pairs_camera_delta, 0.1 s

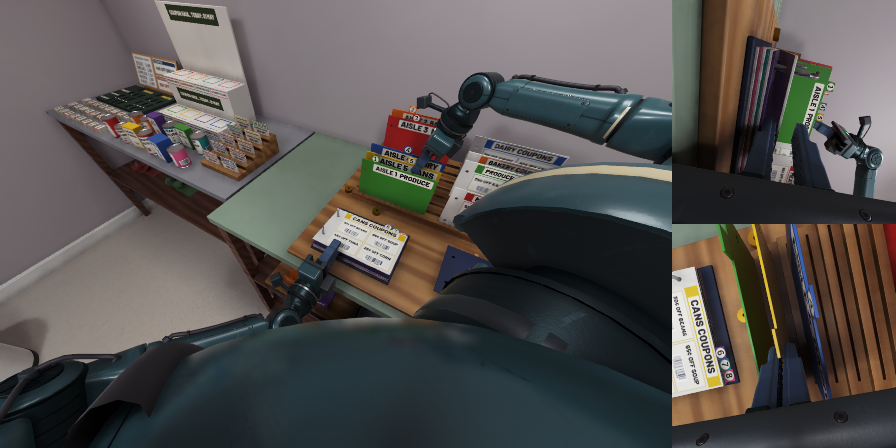R 214 -149 606, -30 50 82, 50 -65 58, 2. L -2 58 562, 48 -66 58, 0 -66 -75, 18. Base. Head -35 49. Camera 515, 0 -66 -75

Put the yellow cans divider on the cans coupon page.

R: position x=+0 y=-7 z=-8 grip=-2 | L: position x=+1 y=+2 z=-1 grip=-1
